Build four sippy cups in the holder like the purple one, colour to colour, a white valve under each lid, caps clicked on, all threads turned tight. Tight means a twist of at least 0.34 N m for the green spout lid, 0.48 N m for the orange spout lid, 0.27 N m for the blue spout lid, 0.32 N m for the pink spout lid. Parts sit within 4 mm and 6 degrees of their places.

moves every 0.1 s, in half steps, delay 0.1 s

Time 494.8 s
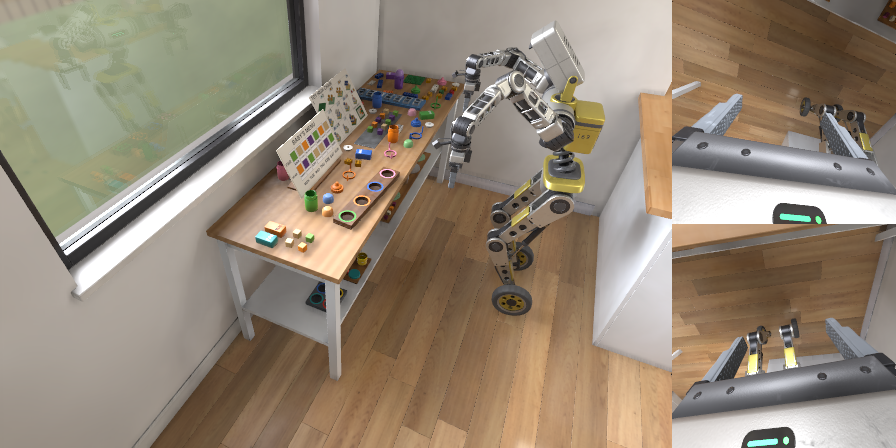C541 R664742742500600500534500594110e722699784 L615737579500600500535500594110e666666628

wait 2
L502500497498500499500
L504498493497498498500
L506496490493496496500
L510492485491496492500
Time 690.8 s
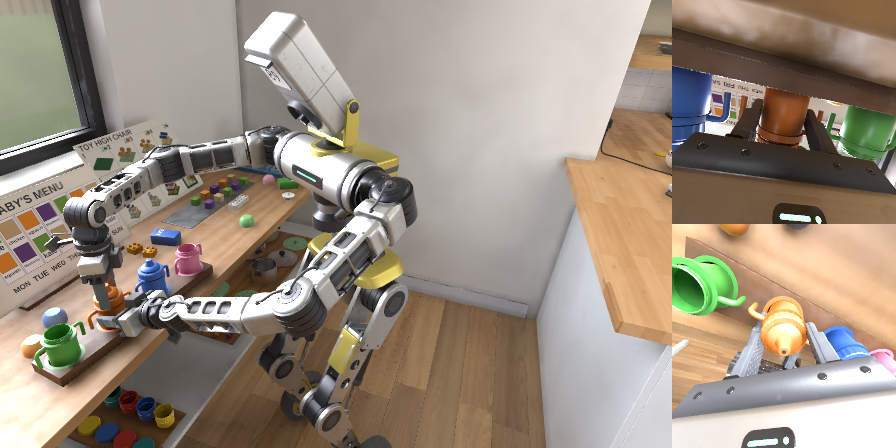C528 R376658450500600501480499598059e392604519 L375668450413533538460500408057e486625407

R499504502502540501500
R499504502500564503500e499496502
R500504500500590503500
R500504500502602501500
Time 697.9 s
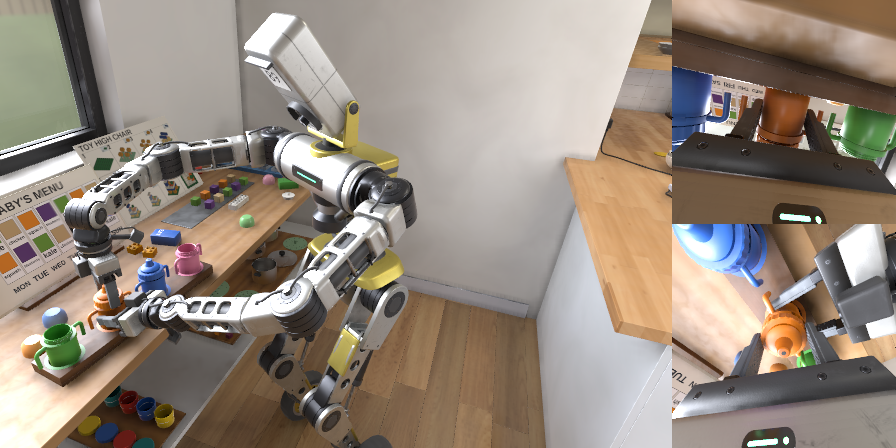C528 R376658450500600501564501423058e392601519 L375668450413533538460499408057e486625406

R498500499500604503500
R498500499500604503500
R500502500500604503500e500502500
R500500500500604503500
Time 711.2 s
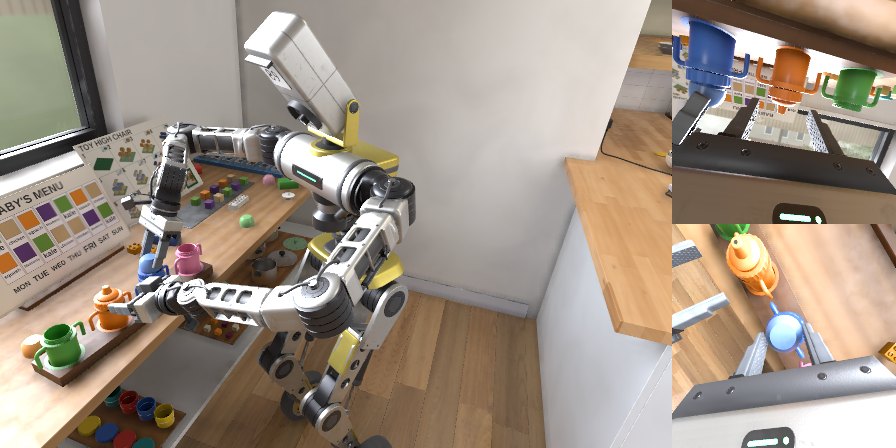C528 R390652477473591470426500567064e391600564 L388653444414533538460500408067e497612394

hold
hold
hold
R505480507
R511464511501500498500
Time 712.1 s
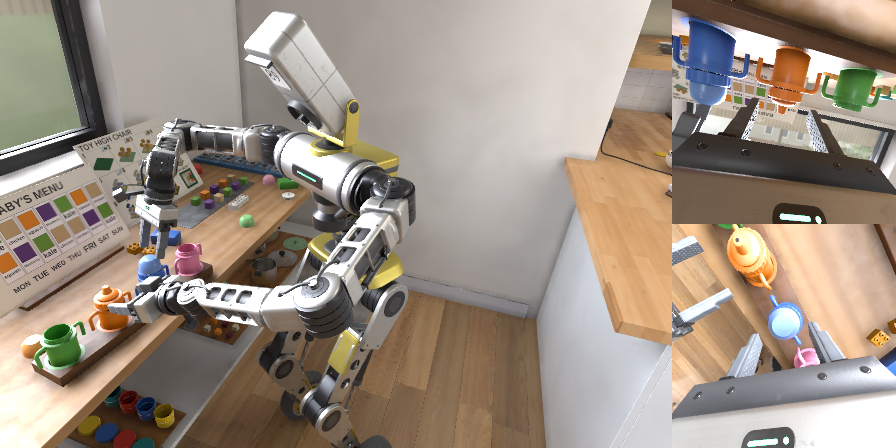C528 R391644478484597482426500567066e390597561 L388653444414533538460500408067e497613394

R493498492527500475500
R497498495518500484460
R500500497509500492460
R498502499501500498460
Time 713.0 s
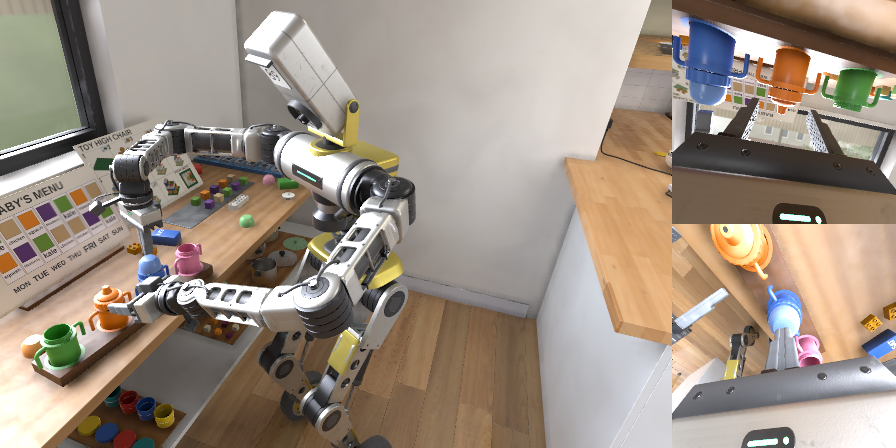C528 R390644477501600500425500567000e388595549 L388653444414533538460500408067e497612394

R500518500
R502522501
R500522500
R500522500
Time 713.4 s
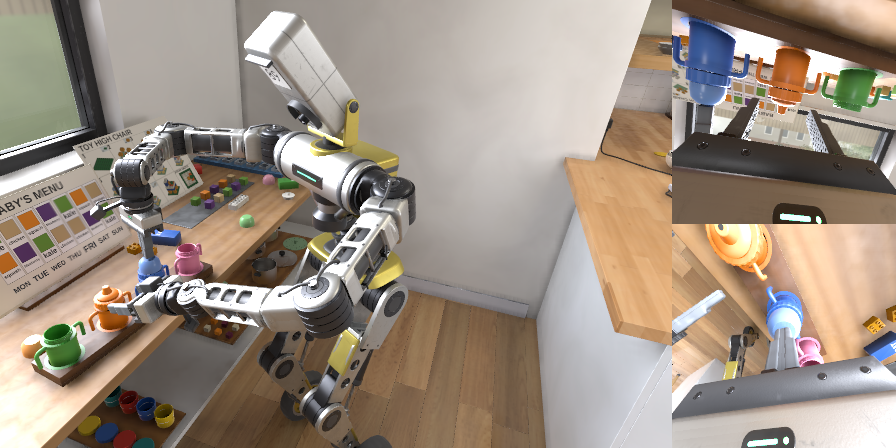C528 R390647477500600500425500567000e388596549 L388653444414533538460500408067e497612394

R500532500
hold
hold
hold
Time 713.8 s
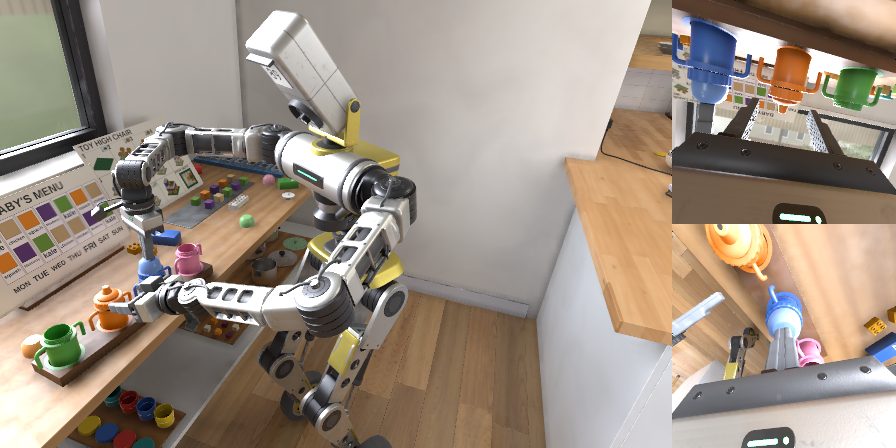C528 R390647477500600499426500567000e388597549 L388652444413533538460500408067e497613394

R500514500 L497486500
R500492500 L497466500
R500460503497500500500 L498450499
R502428504495500503500 L500444500
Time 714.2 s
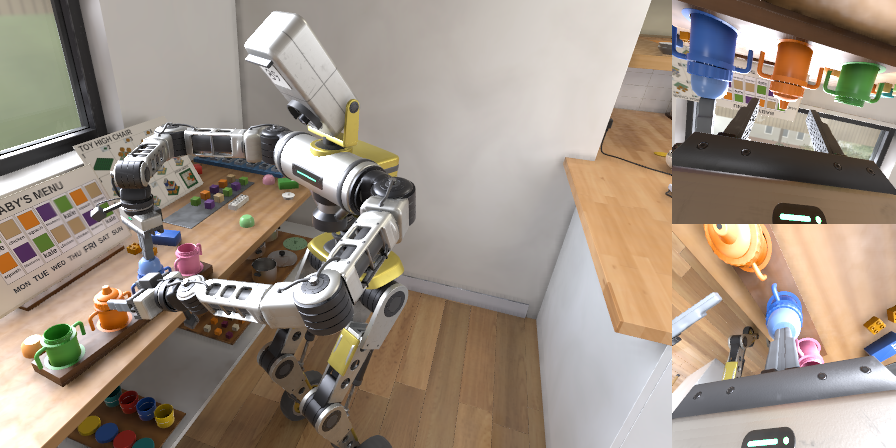C528 R390647477501600501425500567000e388597549 L388649444414533538460500408067e497609393

R501416511492500507500e503462522 L500452500
R502418517490500510500 L500468500
R502424520487500513500 L500484500
R504434521486498512500
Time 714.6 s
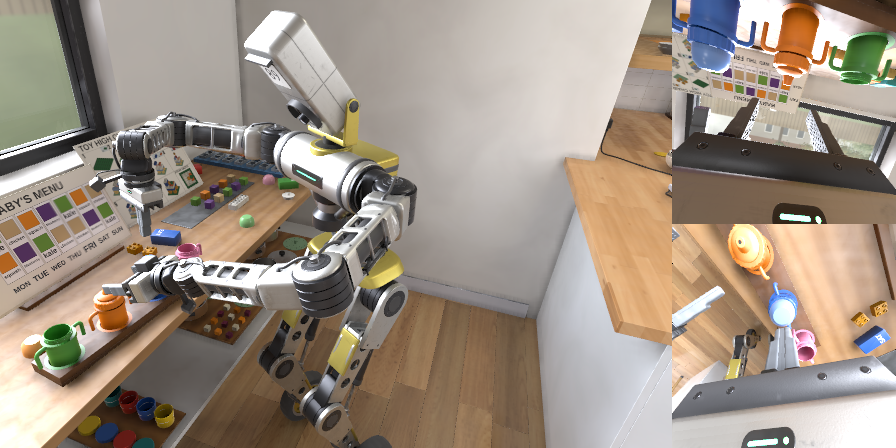C528 R390628480494600493425500567000e389588555 L388638444414533538460500409067e497599392

R502450517488498509500
R500466510492500507500
R500482503
hold
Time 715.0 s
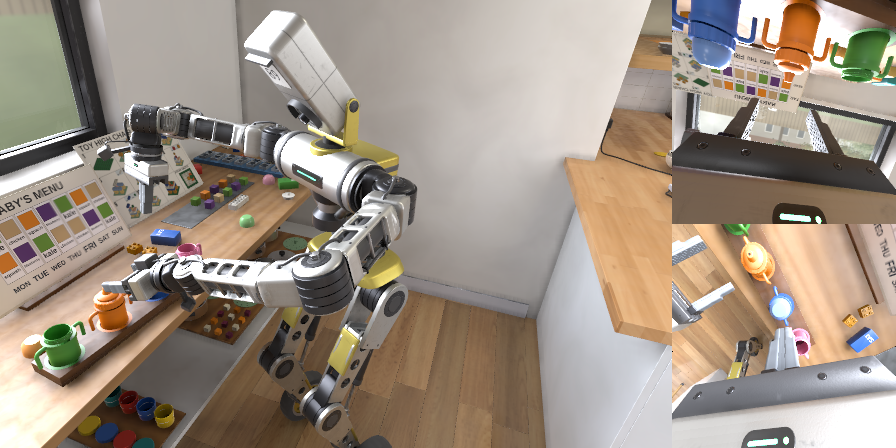C528 R391618483488598485425501566000e390586559 L388638444414533538460500408067e497599392

hold
hold
B498500503
B490500513
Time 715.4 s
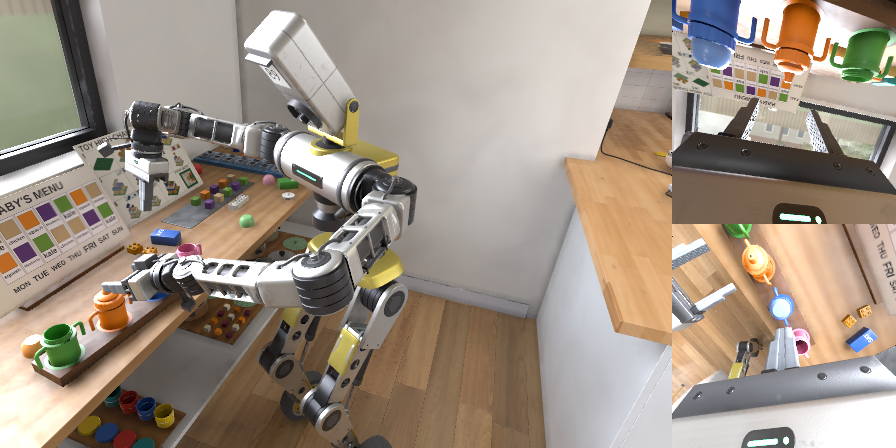C528 R391618483488598485425501566000e390586559 L388639444413533538460500408067e497599392

R502500501 B480500528
R504498501 B470499542
B462498553
L503498500500498500500 B455497562
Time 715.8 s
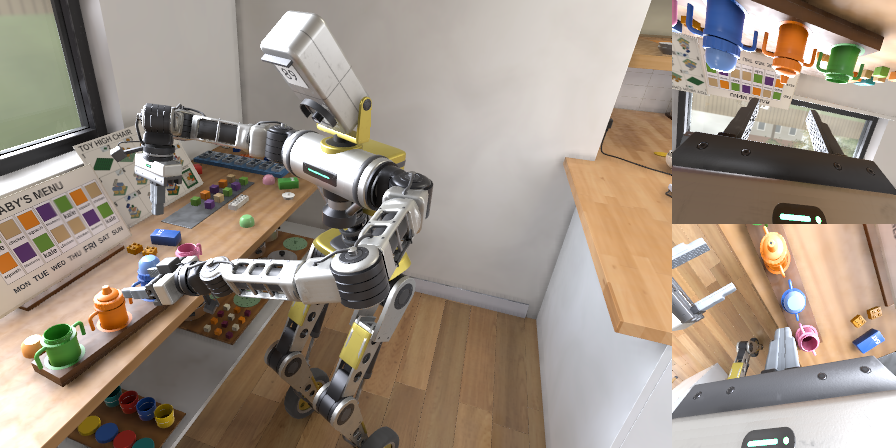C528 R401618478489598484419501558000e392586555 L402639439410533529469500405067e512599397

L503498500 B451497568
B449497571
R501500498 B449497571
B451497567
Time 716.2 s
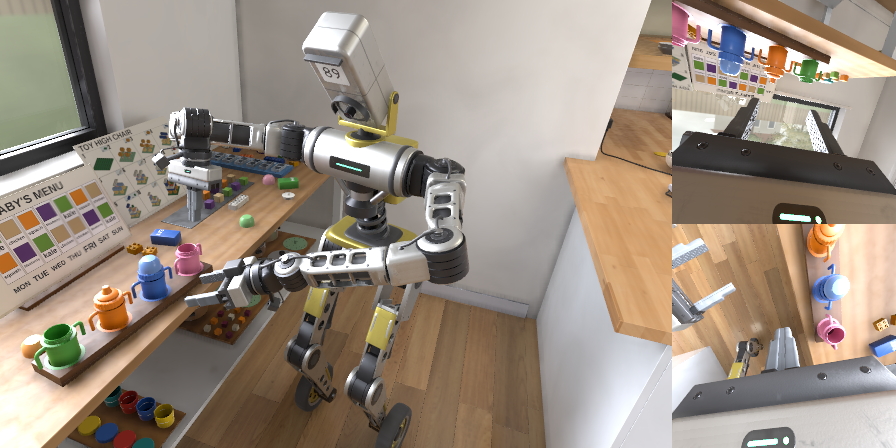C528 R429618471493598482407500537000e403586543 L439638434406533506493500400067e559599421

B456497561
B463498552
R497502500 B472498541
B481499527
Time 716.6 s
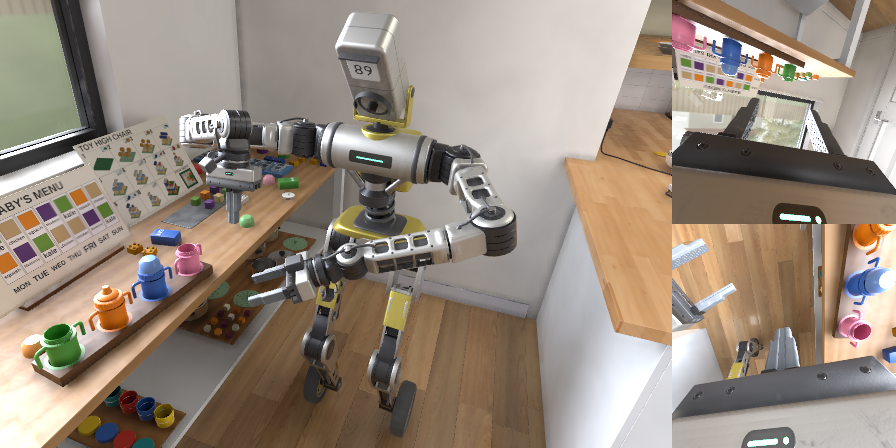C528 R447618471496598481403500523000e409586538 L462638436406533492508500400067e581599439

R496502499 L496502499 B491500513
L494502501 B495500502
B490500496
R499500502 L499500502500502500500 B479500494
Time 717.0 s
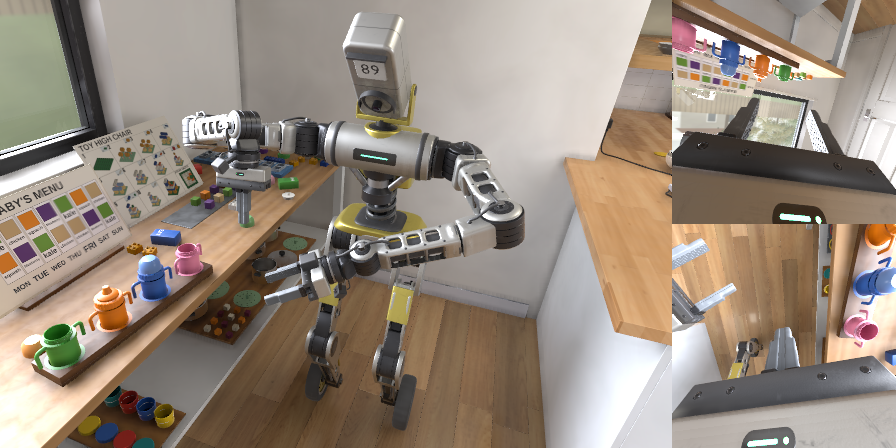C528 R450618472497598481402500520000e411586537 L467639437406533489512500401067e588599446

B468501492
B459501490
B452501488
R500498503 B445500486
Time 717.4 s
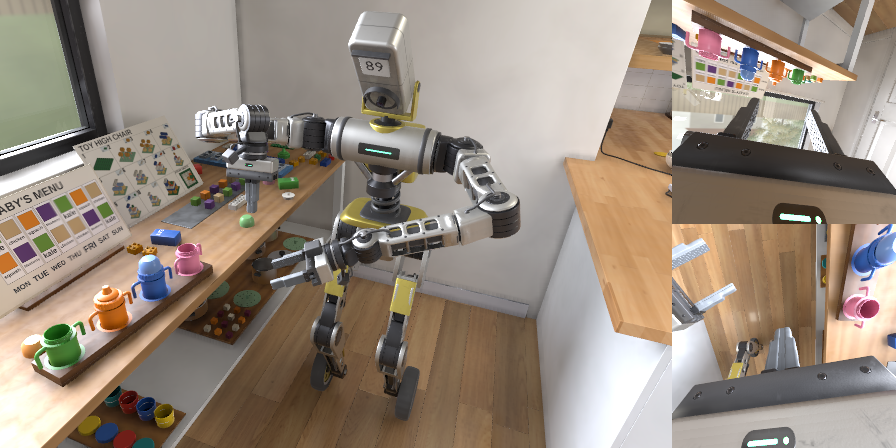C528 R454618492496598482403501523000e418586559 L470639456406533493508500400067e591599462

B440500485
B436501484
B434501483
B433501483
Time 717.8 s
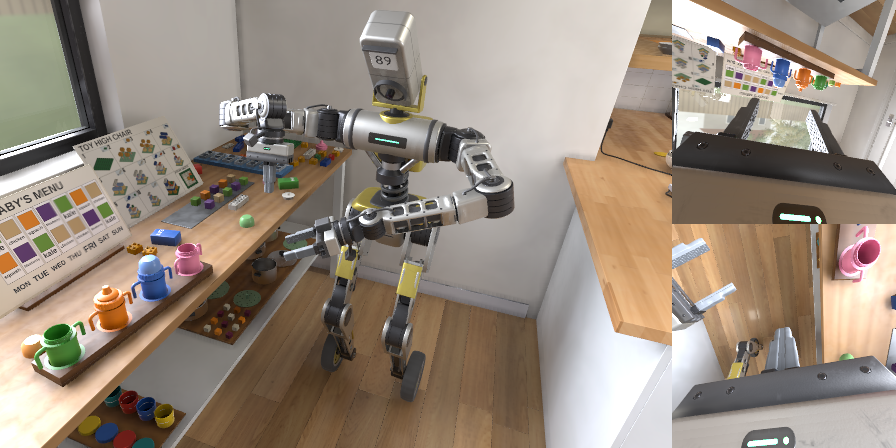C528 R462618522495598482404501528000e429586591 L476638486406533498503500400067e596599485

B434501483
B437501483
B441501485
B446501486
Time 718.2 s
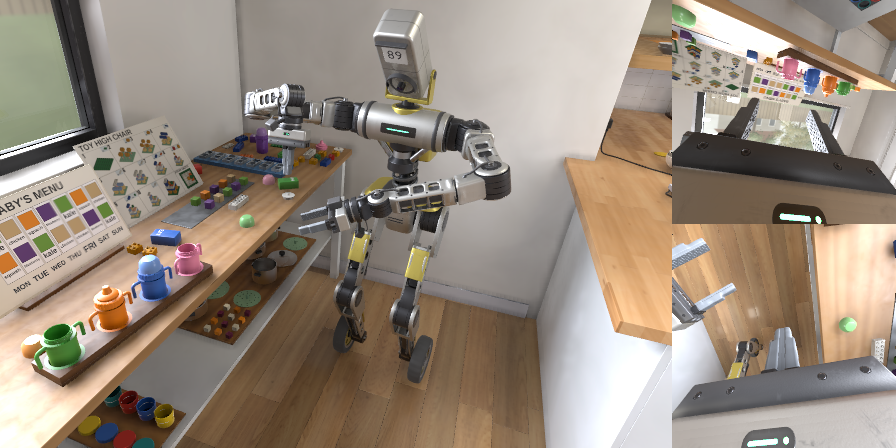C528 R471618553494598482405501533000e441586623 L483638516406533502498500400067e604599509

B452501488
B460501490
B469500492
B478500494
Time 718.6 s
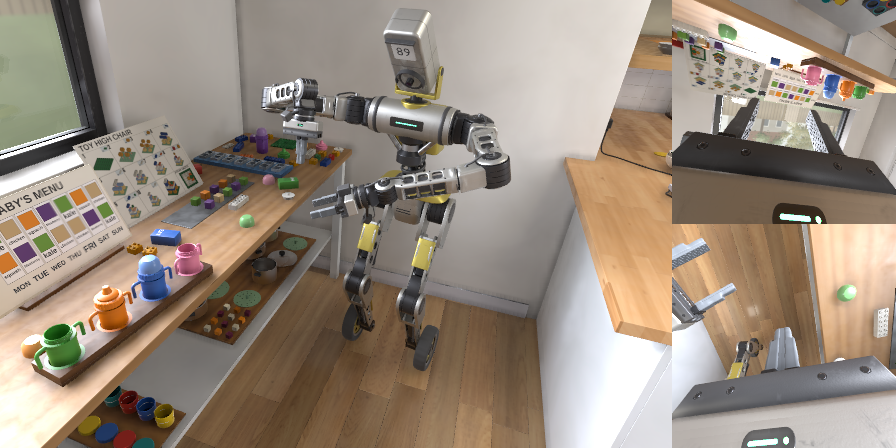C528 R478617571494598482406501535000e449586639 L488638533406533505495500400067e608599521

B488500497
B497500497
L500502497 B502500491
B504500481
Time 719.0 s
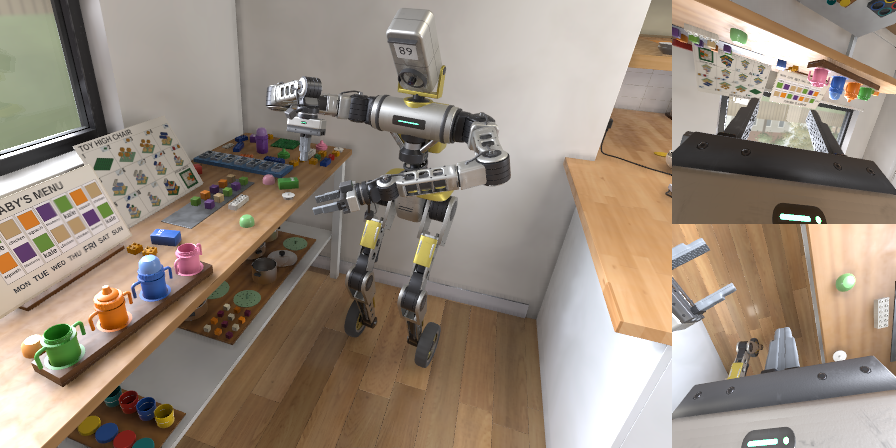C528 R479618576493598482407500537000e452586647 L489638538406533506493500400067e610599526

B505500470
R499500502 L499500502 B507500460
L499500502 B508499452
R499502502 L499500502 B509499444
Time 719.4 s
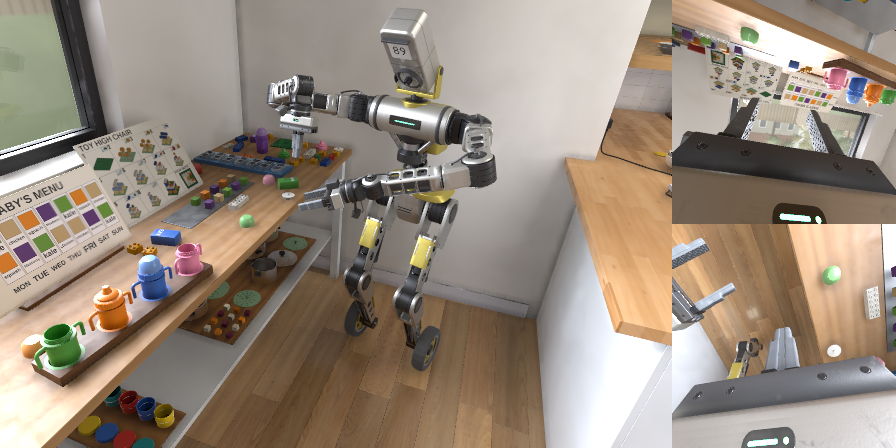C528 R472618584492598483411500546000e452586656 L478638546407533516483500401067e599599522

B510499437
L499500502 B512499431
R500500500 B513499426
B513499424
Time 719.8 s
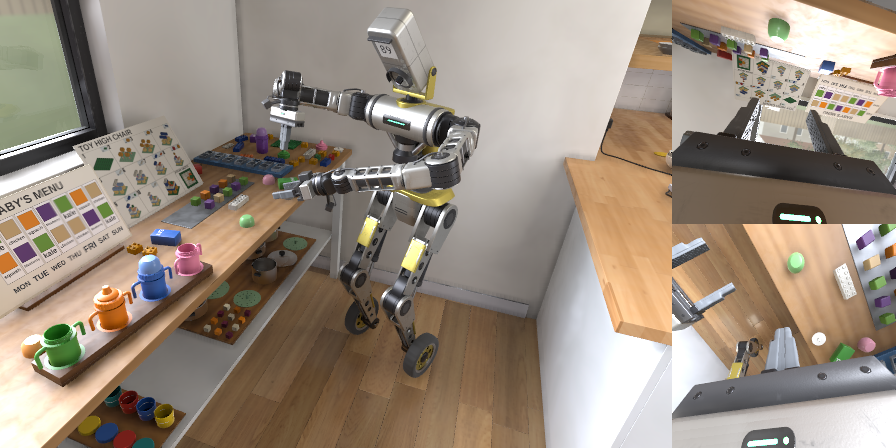C528 R460618603488598485422501563000e455586676 L458638564412533534464500407067e573599517

B513499423
B513499423
L500500500 B513500424
B512500427
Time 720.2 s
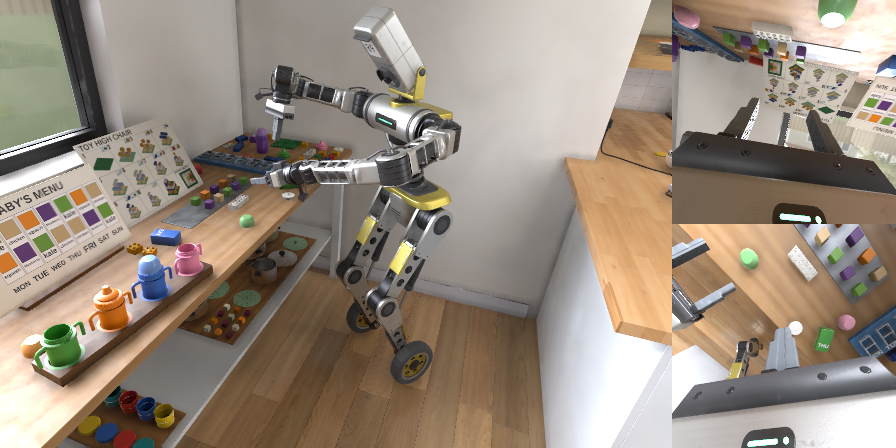C528 R451618628485598488439501579000e464586700 L440639591423533554443500418067e541599517

B511499432
B511499438
B510499445
B508500453
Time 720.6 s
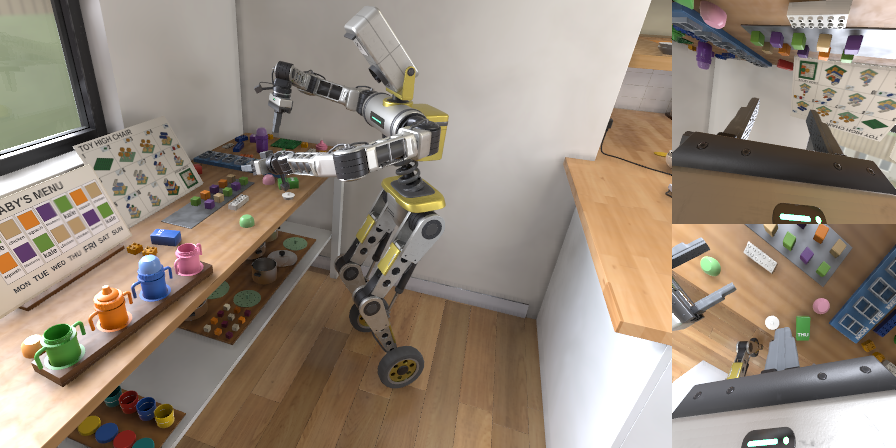C528 R449618653483598492459501591000e479586722 L430639619437533570426500433067e508599526

B506500462
L501498498 B505500472
R500500497 L500500497 B503500482
B501500492
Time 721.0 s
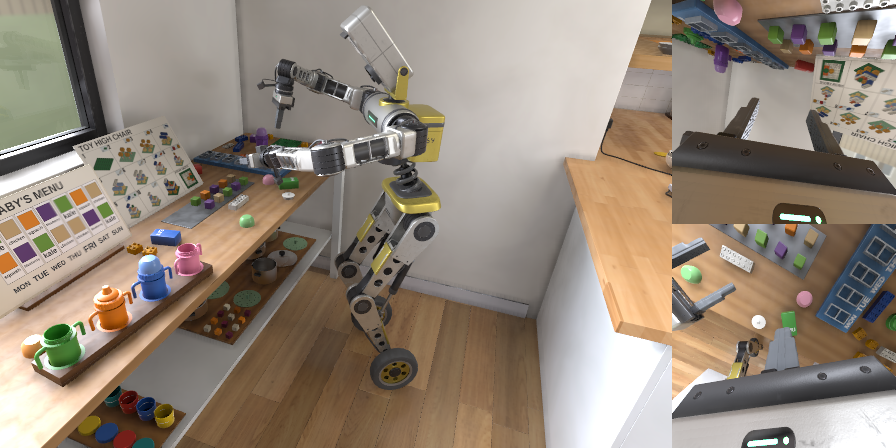C528 R449618662482598493467501594000e485586729 L428638630443533575420500440067e498599530

L501500496
hold
L500500500
hold
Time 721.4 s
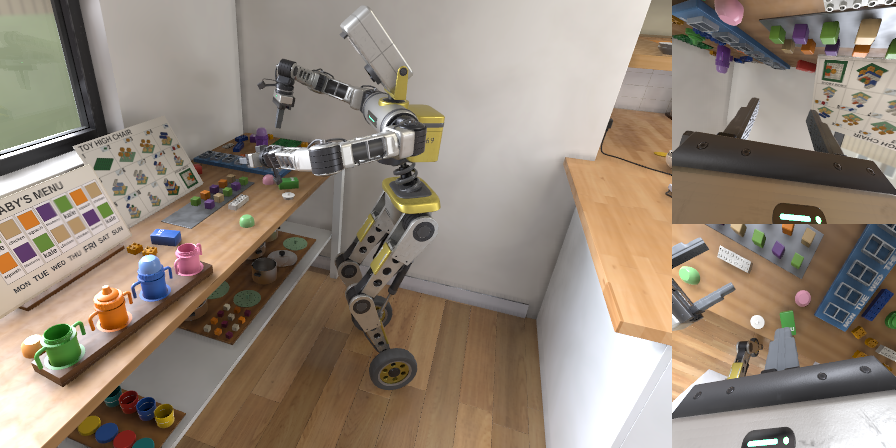C528 R450618663482598493467501595000e486586729 L428638630444533576420500440067e497599531

hold
hold
R487508513 L508506503496492489465
R471516528 L518512506492484478500
R455524541 L528518509485476468500
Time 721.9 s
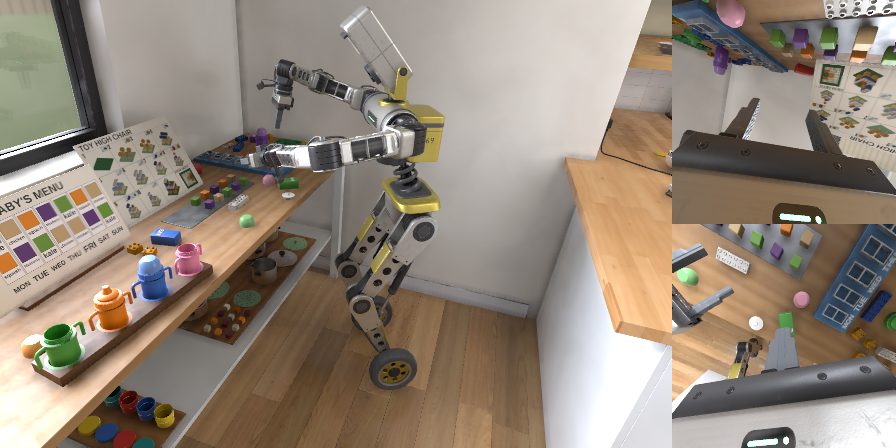C528 R448619664482598493467500595000e487587730 L429639631442537573422503437049e496597532

R446528549 L534526509481470460500
R444530552501498498500 L539530508481466457500
R446528549 L541532506479464456500e489422573
R458522538 L541532506480466454500
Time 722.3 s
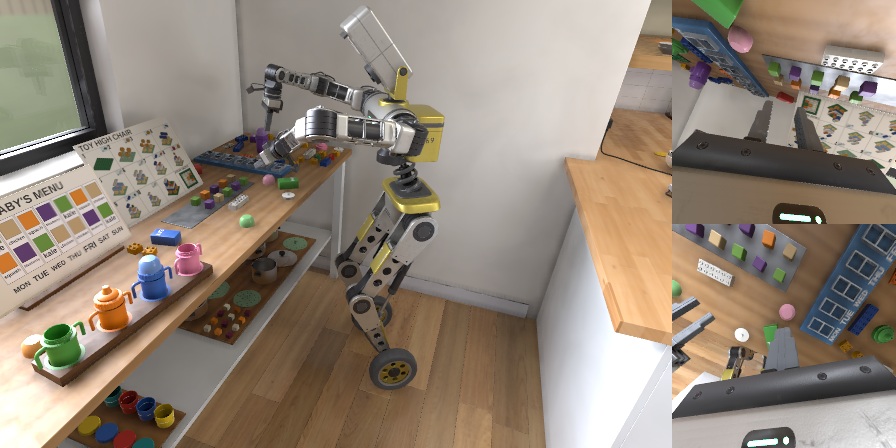C528 R436625675484598493467501594000e489590732 L437645633443563552442514420032e493579542

R473516525 L542532508480466454500
R487506513 L545532507480466454500
R496502505 L547534509480466454500
L548534510480466454500
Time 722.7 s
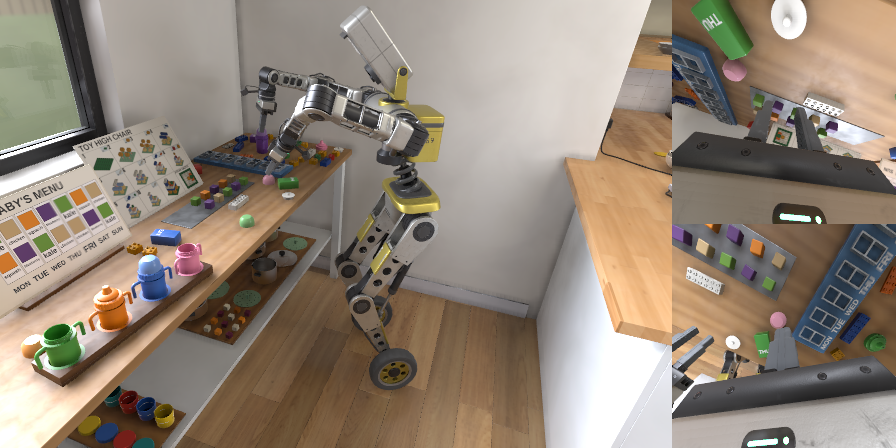C528 R431628680483598494467500594000e489592733 L447653634462589524474515405032e491569562

L550534511482466455500
L550534511482466455500
L547532511482468458500
L537524508487476467500
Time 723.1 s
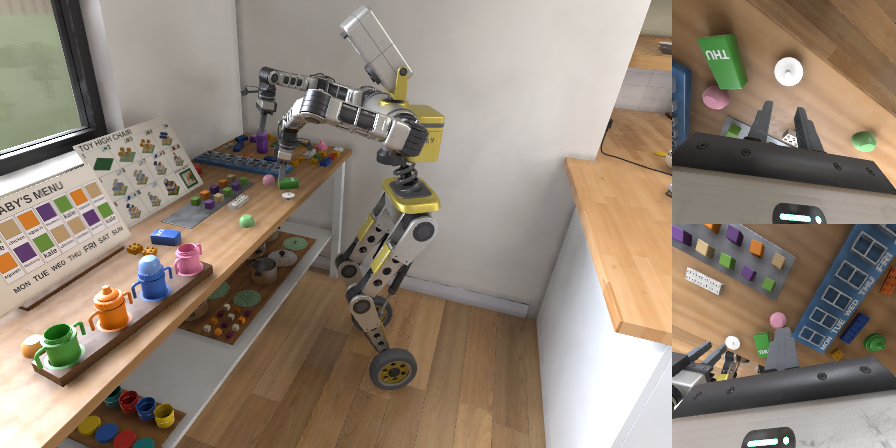C528 R431628680483598494467500594000e489592733 L458660637490599505503505400032e488576573

L523516506492484478500
L512508501496492489500
L504504501
hold
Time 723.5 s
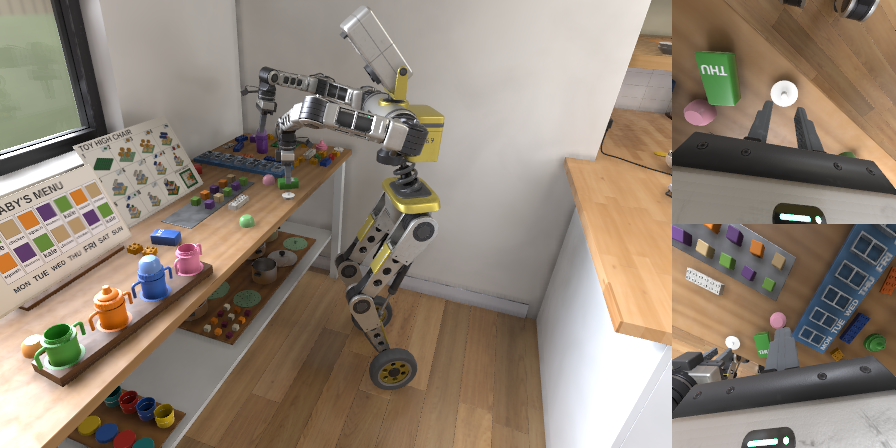C528 R431628680483598494467500594000e489592733 L461663638500600500511500401032e487579576

hold
hold
L500518500499500502500
L500536500
L500548500
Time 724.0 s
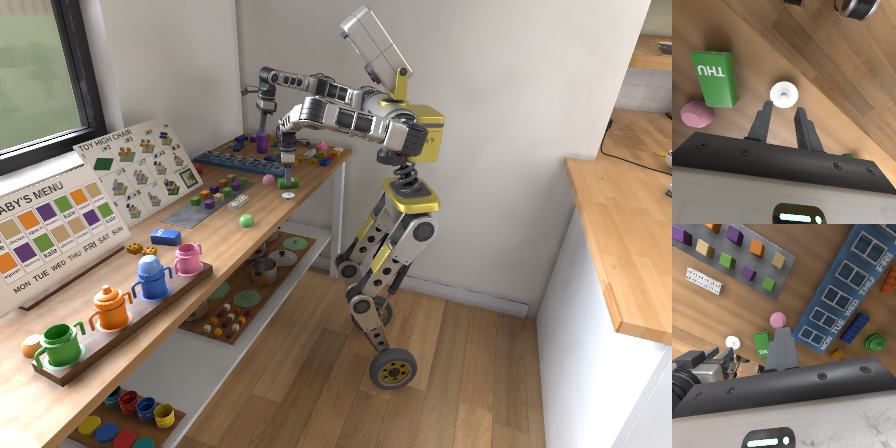C528 R431628680483598494467500594000e489592733 L461667638500600500511500401032e487582577

L501550498
L501544498
L500530500e497526500
L500514500e498518496
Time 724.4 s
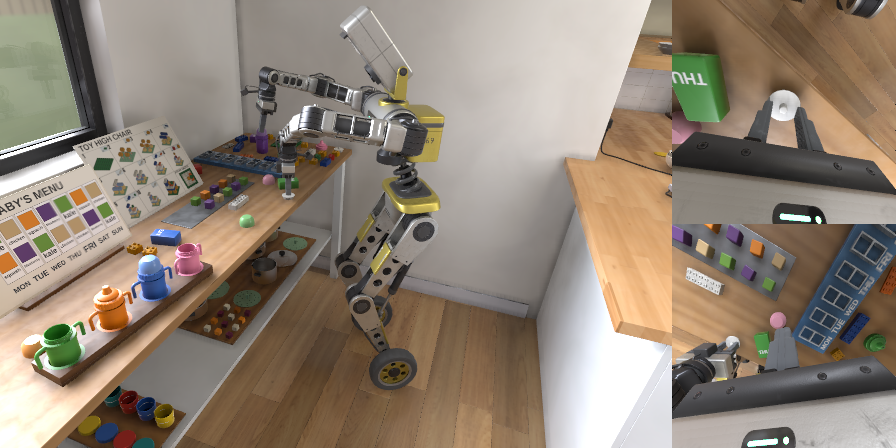C528 R431628680483598494467500594000e489592733 L461675637500600500511500401032e486587578

L500504500
hold
hold
L500500500500498500468
hold
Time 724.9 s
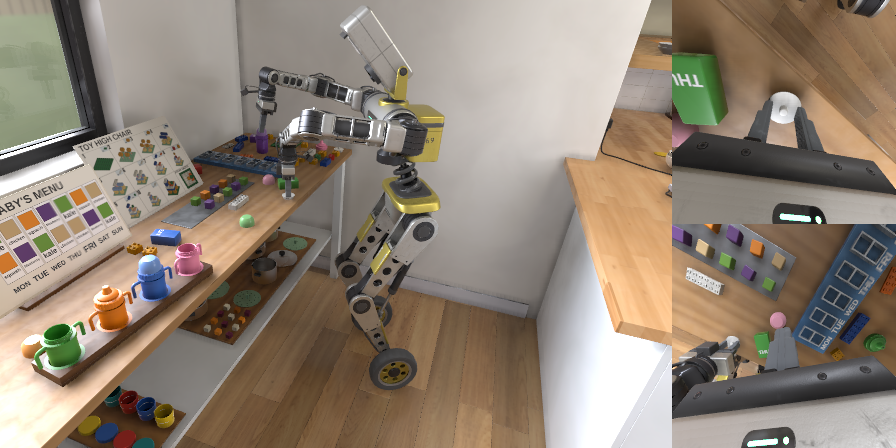C528 R431628680483598494467500594000e489592733 L461676637500600500512500401030e486589577

hold
hold
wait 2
R511502521500508500540 L500476500
R525506545500516497540 L500450500
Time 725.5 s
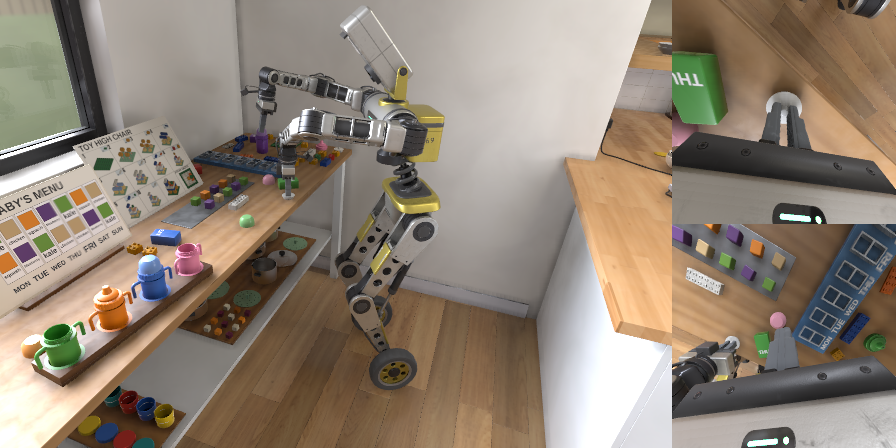C528 R431628680483598494467500594000e489592733 L461676637500600500512500401011e486589577

R540508569498524496540 L502428501
R547512585498528496540 L502418501e507448491
R551516593498530496534 L500428500
R553518595499532494500 L500450500
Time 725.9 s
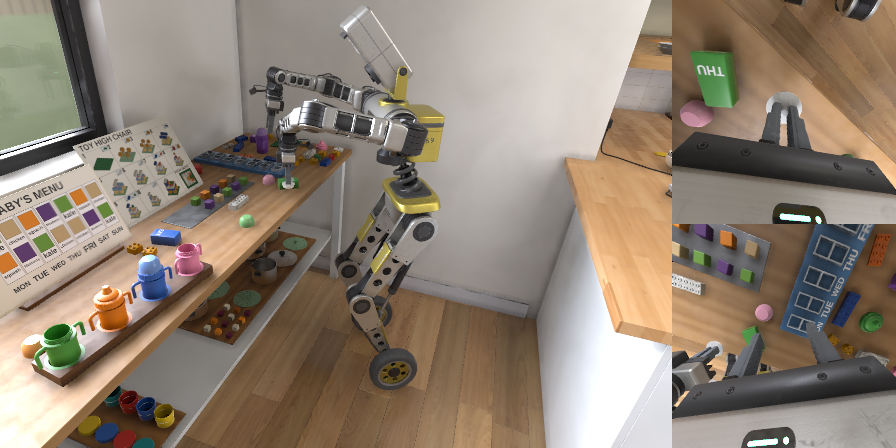C528 R440630697485599496486502599080e505593745 L461660638499600500512500401011e487579575

R552520592499532494500 L500476500
R552520592499532494500
R551522593499532494500 L500500500
R551526593499532494500
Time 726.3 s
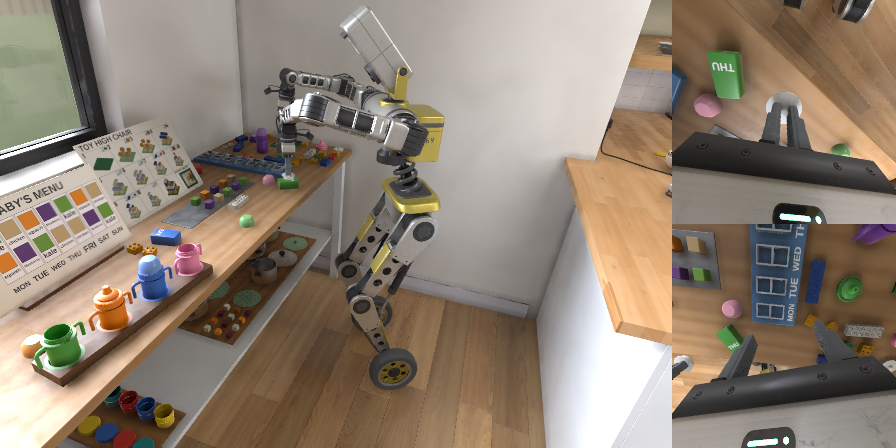C528 R450634715487599498507503600080e519594751 L462655637500600500512500401011e488577574

R551528591498532496500
R551528591498532496500e571500510
R551528591499530494500e566504506
R551530591499530494500
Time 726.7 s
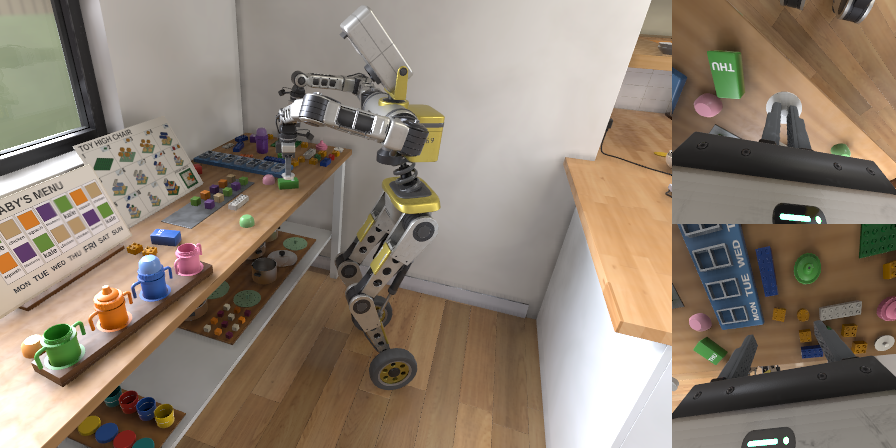C528 R462640735490600499532504595080e537593754 L462655637500600500512500401011e488577574

R551532591501532496500
R552534589501532496500
R551536588498530496500
R548538588498530496500
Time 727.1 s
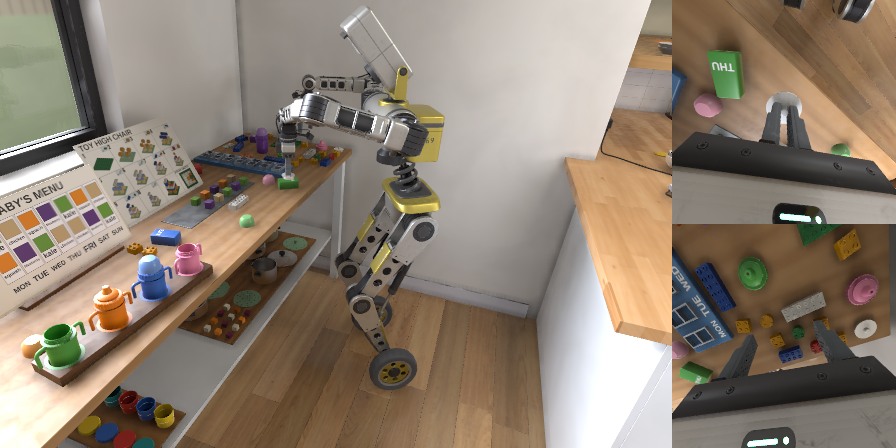C528 R473647755494600501554503584080e549593754 L461655637500600500512500401011e488577574

R549538587499530494500e522504497
R549538587499530494500
R547538585500528497500
R544538577500526497500
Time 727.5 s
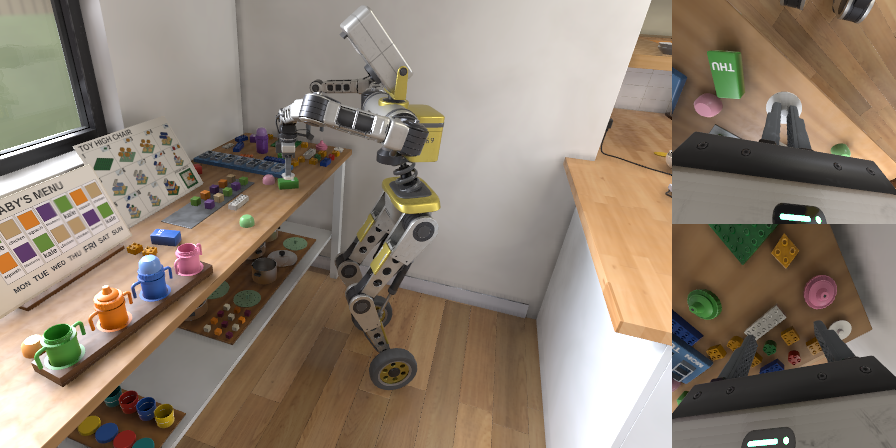C528 R484656775498600500572502570080e554593753 L461655637500600500512500401011e488577574

R534530560500520497500
R522520540501514498500
R512510520501508498500
hold
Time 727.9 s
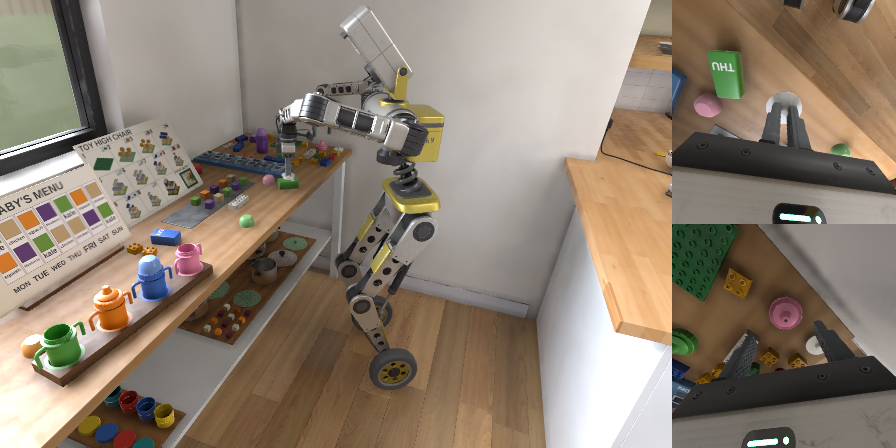C528 R492662788499600500582501557080e553593753 L461655637500600500512500401011e488577574

hold
hold
hold
R496522502
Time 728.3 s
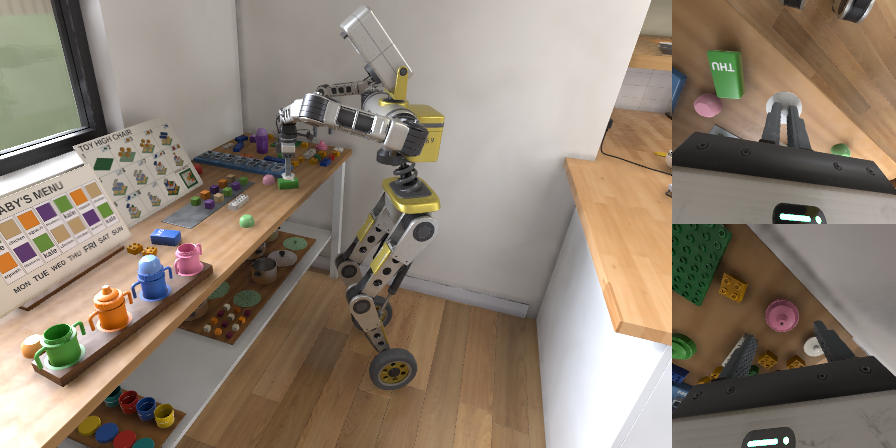C528 R493663789500600500583500556080e553593753 L461655637500600500512500401011e488577574

R493544502501498498500
R493556502
R497560500
R500552500
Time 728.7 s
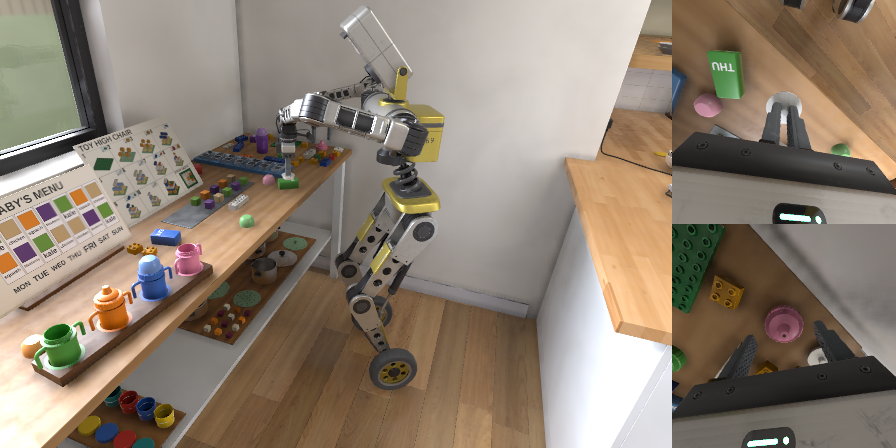C528 R491673790501600500582499557080e550594753 L461655637500600500512500401011e488577574

R502536501
R500518500
hold
hold
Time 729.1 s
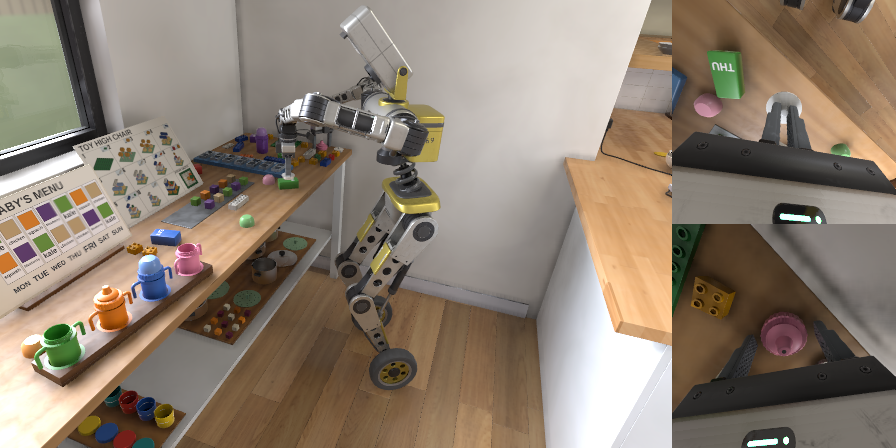C528 R491679790501600500582499557080e546595754 L461655637500600500512500401011e488577574

R500498500500500500471
hold
R500500500
hold
